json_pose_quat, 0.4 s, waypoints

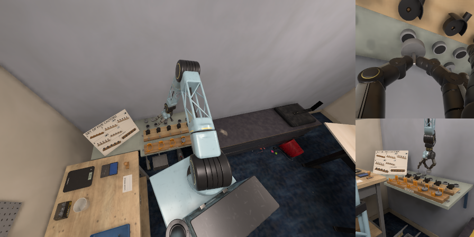R 780 -83 999, 30 12 -95, -9 99 10, 2, tips 0 -15 175, 30 98 175, 0 11 177, -30 99 174. Base. Camera 6 168 2048, 54 -28 -79, -47 -89 0
{"arm": {"position": [0.780, -0.083, 0.999], "rotation": [0.155, -0.035, 0.986, 0.055], "gripper": 0.002, "thumb": [0.000, -0.015, 0.175], "index": [0.030, 0.098, 0.175], "middle": [0.000, 0.011, 0.177], "ring": [-0.030, 0.099, 0.174]}, "base": [0.000, 0.000, 0.000]}

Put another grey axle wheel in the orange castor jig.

{"arm": {"position": [0.677, -0.068, 1.000], "rotation": [0.151, -0.026, 0.987, 0.054], "gripper": 0.000, "thumb": [0.000, -0.006, 0.171], "index": [0.030, 0.096, 0.176], "middle": [0.000, -0.003, 0.171], "ring": [-0.030, 0.094, 0.177]}, "base": [0.000, 0.000, -0.001]}
